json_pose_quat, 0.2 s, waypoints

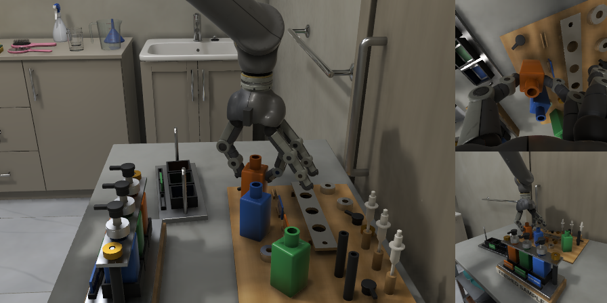R 613 307 101, 0 0 -100, 99 -11 0, 38, tips 0 -31 175, 30 113 167, 0 30 177, -30 113 167. Camera 748 -539 537, -20 89 -42, 98 22 0
{"arm": {"position": [0.613, 0.307, 0.101], "rotation": [0.000, -0.743, -0.669, 0.000], "gripper": 0.038, "thumb": [0.000, -0.031, 0.175], "index": [0.030, 0.113, 0.167], "middle": [0.000, 0.030, 0.177], "ring": [-0.030, 0.113, 0.167]}}

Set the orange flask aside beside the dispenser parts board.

{"arm": {"position": [0.612, 0.337, 0.117], "gripper": 0.024, "thumb": [0.000, 0.007, 0.157], "index": [0.030, 0.105, 0.172], "middle": [0.000, -0.027, 0.143], "ring": [-0.030, 0.105, 0.172]}}
